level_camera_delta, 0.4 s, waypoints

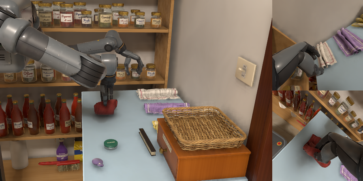R -126 559 1273, 6 96 -26, -16 27 95, 6, tips 17 38 122, 25 59 125, 6 60 124, -13 56 121. L 6 479 1520, 8 100 1, -95 8 -29, 42, tips 16 -17 123, 26 -75 125, 6 -76 125, -15 -76 121. Base. Camera 630, 1 36 93, 100 -4 0

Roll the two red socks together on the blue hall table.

R495501524481493496494t504528487i498482493m500491497r500497500 L500500500500500500501t500500501i500500500m500501500r500500500
